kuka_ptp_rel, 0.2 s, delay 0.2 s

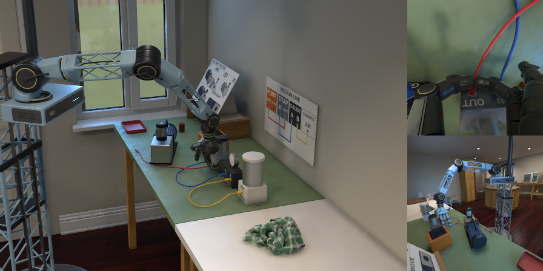R joints -11 79 33 73 -40 34 -79, 723 452 39, -3 20 -98, -65 74 17, 0, tips 0 -15 159, 30 95 176, 0 9 161, -30 96 176. Torso joints 791. Base. Camera 1468 -2114 1218, -27 89 -36, 96 29 0

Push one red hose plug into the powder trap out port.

PTP_REL {A1 0.04, A2 -0.02, A3 0.00, A4 0.03, A5 0.05, A6 0.06, A7 0.03}
GRIP(12.8)
SET_thumb({thumb_x 0.0, thumb_y -4.1, thumb_z 1.5})
SET_index({index_x 0.0, index_y 6.9, index_z -5.5})
SET_middle({middle_x 0.0, middle_y 6.8, middle_z 1.9})
SET_ring({ring_x 0.0, ring_y 6.0, ring_z -5.2})
